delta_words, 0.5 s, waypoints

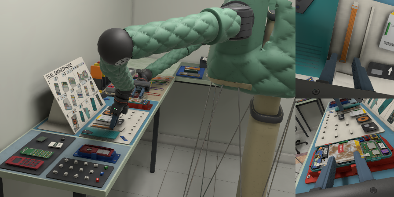R -20 677 1961, -21 33 -92, -98 0 22, 35. L -118 690 1558, -24 97 6, 23 0 97, 30. Base. Camera 723, 2 33 94, 100 -7 0

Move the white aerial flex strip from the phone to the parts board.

R down 5 away 1 tipaway 1 close 1 L right 33 up 14 away 80 tipnear 1 tipright 2 close 21 B500500500
